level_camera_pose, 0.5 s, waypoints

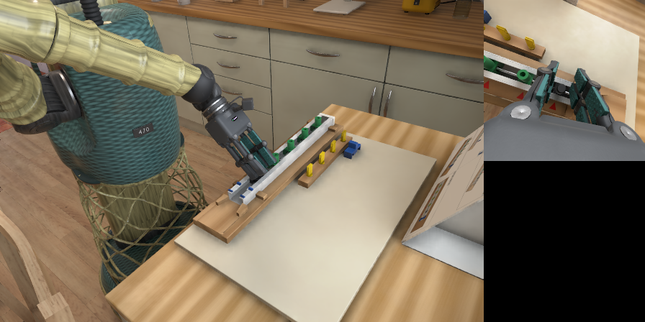R 1 492 656, 56 74 -37, -56 1 -83, 32. Base. Camera 587, -5 59 81, 100 8 0
R500623414556574463444501417032 B500500500

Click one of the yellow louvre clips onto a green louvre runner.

R503618416558574466449501414032
